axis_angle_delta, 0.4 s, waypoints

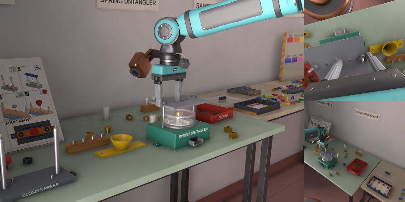R 548 178 141, 0 0 -100, 3 100 0, 73. Camera -207 982 396, 70 -68 -23, -69 -72 2

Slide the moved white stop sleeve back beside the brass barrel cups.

position: 0.0 0.0 1.3; rotation: 0.75 0.04 0.66 0.1; gripper: 8.2
